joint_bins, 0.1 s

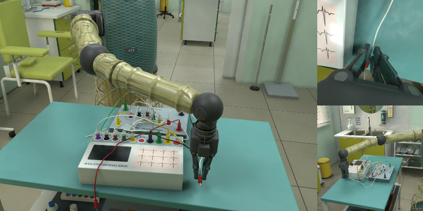R joints 88 1 87 41 92 87 -118, 977 86 57, -1 1 -100, 38 93 0, 12. Torso joints 585. Camera 1601 -225 664, -85 23 -48, 25 97 2

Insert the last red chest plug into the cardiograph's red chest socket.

129 127 131 123 132 132 142 0 128
